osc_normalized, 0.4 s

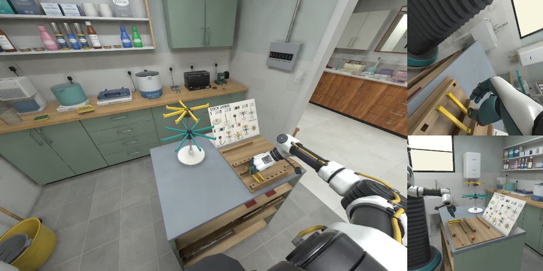R 385 -501 86, 40 1 -91, 1 100 2, 17, tips 15 31 125, 23 63 125, 6 63 126, -10 40 66, -22 39 60. Base. Camera 69 -44 692, 72 -34 -60, -43 -90 0

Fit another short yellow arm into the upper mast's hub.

[-0.078, -0.020, -0.220, -0.015, -0.002, -0.012, 0.65, 0.000, 0.000, 0.000, 0.000, 0.000, 0.000, 0.000, 0.000, 0.000, 0.000, 0.000, 0.000, 0.000, 0.000, 0.000, 0.000, 0.000, 0.000]
